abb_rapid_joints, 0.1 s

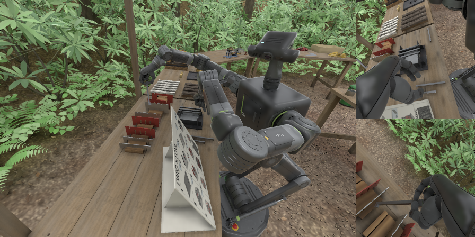R joints 119 64 -93 90 79 -69 30, 587 -390 235, 8 -1 -100, 100 -4 8, 0, tips 18 36 106, 20 54 108, 7 45 63, -10 43 56, -22 41 51. L joints 109 22 -75 112 116 -70 5, 298 -54 226, -20 8 -98, 3 100 8, 24, tips 15 -28 124, 24 -66 125, 6 -66 125, -10 -41 66, -21 -39 59. Torso joints 207. Base. Camera 577 595 644, -16 -81 -56, -98 18 4
T_ROB_R: MoveAbsJ [118.6,64.2,-93.2,89.8,78.9,-69.4,29.7], vmax, fine, tool0;
T_ROB_R: g_MoveTo 0.0;
T_ROB_R: Set_thumb [18.0,36.1,106.4];
T_ROB_R: Set_index [20.3,54.5,107.9];
T_ROB_R: Set_middle [6.5,44.6,62.6];
T_ROB_R: Set_ring [-9.9,42.6,56.1];
T_ROB_R: Set_little [-21.6,41.3,51.0];
T_ROB_L: MoveAbsJ [108.5,22.3,-74.8,112.2,116.1,-70.3,5.4], vmax, fine, tool0;
T_ROB_L: g_MoveTo 23.6;
T_ROB_L: Set_thumb [15.1,-27.7,124.4];
T_ROB_L: Set_index [23.6,-66.4,125.3];
T_ROB_L: Set_middle [6.2,-66.2,125.4];
T_ROB_L: Set_ring [-9.9,-40.5,65.8];
T_ROB_L: Set_little [-21.0,-38.7,59.2];
Set_torso [206.6];
Set_base [0.0,0.0,0.0];

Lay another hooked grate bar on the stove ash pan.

T_ROB_R: MoveAbsJ [120.8,67.1,-89.9,98.7,83.5,-70.8,26.4], vmax, fine, tool0;
T_ROB_R: Set_thumb [18.6,43.3,102.6];
T_ROB_R: Set_index [20.7,47.4,103.7];
T_ROB_R: Set_ring [-10.0,42.8,56.0];
T_ROB_R: Set_little [-21.2,41.3,50.9];
T_ROB_L: MoveAbsJ [110.8,23.4,-76.0,109.7,119.1,-71.5,11.8], vmax, fine, tool0;
T_ROB_L: g_MoveTo 23.5;
T_ROB_L: Set_thumb [15.2,-27.6,124.4];
T_ROB_L: Set_index [23.8,-65.9,125.4];
T_ROB_L: Set_middle [6.4,-65.8,125.2];
T_ROB_L: Set_ring [-10.1,-40.7,65.6];
T_ROB_L: Set_little [-20.6,-38.8,59.2];
